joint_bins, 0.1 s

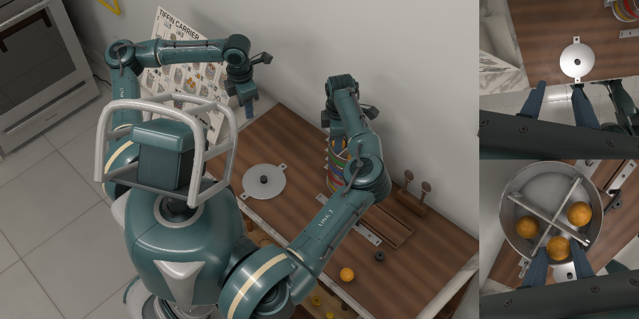R joints 102 -1 -106 57 109 -83 99, 542 29 201, 1 1 -100, -70 -72 -1, 34. L joints 112 58 -98 111 105 -95 32, 417 252 273, 1 -1 -100, -35 -94 1, 41. Torso joints 386. Base. Camera -217 -587 1378, 36 51 -78, 74 -67 -10

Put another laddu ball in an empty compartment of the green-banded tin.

127 128 128 129 127 129 129 65 128 128 128 128 128 128 128 95 128 128 128 128
